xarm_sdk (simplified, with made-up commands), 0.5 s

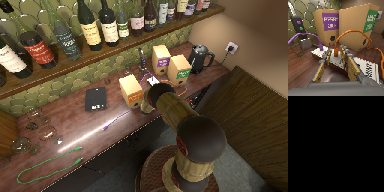R 677 -147 63, 76 -63 -18, -64 -77 2, 33. Base. Camera 47 171 928, 54 -17 -83, -29 -96 0
arm.set_servo_cartesian([676.7, -147.2, 62.7, 173.1, -79.4, -32.7])
arm.set_gripper_position(214)
base.move(0.0, 0.0, 0.0)

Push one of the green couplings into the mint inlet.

arm.set_servo_cartesian([668.8, -141.5, 63.7, 174.6, -79.6, -34.2])
base.move(-0.1, 0.0, 0.0)
